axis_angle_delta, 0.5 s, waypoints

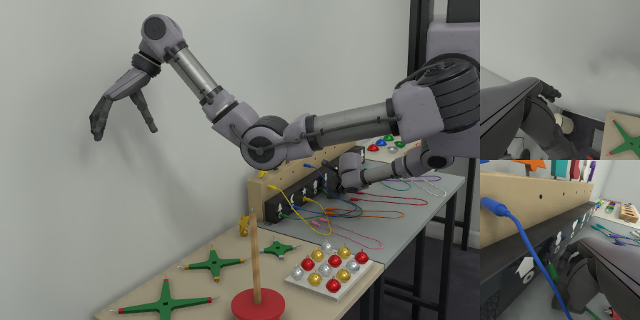R 420 -613 0, 45 0 -89, -4 -100 -2, 10, tips 13 29 108, 22 64 110, 5 43 75, -11 40 66, -27 38 59. L 694 236 497, -6 9 -99, -86 -51 1, 96, tips 15 12 123, 26 -105 124, 5 -106 125, -16 -106 122, -40 -102 103. Base. Camera 62 1173 806, 35 -88 -34, -94 -35 -6

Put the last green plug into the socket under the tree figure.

right position: 0.1 0.5 -0.4; rotation: 0.01 0.00 -1.00 2.2; gripper: 1.5; thumb: 0.2 -0.4 0.1; index: 0.0 -0.2 0.0; middle: 0.0 0.0 0.0; ring: 0.0 0.0 0.0; little: 0.0 0.0 0.0
left position: 0.0 0.1 0.0
base: 0.0 0.0 0.0
